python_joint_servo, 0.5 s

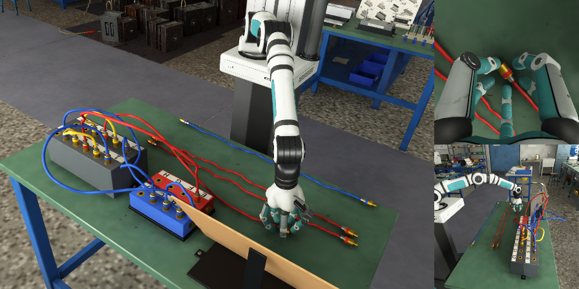R joints -36 71 47 7 59 116, 654 456 24, -1 12 -99, 12 -99 -12, 42, tips 0 -29 147, 27 -9 147, 18 24 146, -17 23 147, -28 -9 147. Torso joints 703. Base. Camera 1390 678 798, -70 -44 -57, -57 82 6
arm.servo_j([-0.624, 1.232, 0.816, 0.122, 1.022, 2.018])
arm.gripper.move(0.042)
arm.move_thumb(0.000, -0.029, 0.147)
arm.move_index(0.027, -0.009, 0.147)
arm.move_middle(0.018, 0.024, 0.146)
arm.move_ring(-0.017, 0.023, 0.147)
arm.move_little(-0.028, -0.009, 0.147)
torso.move(0.703)
base.move(0.000, 0.000, 0.000)

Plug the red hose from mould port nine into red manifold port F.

arm.servo_j([-0.628, 1.259, 0.787, 0.121, 1.027, 2.022])
arm.move_index(0.028, -0.009, 0.147)
arm.move_middle(0.017, 0.024, 0.146)
arm.move_ring(-0.018, 0.024, 0.147)
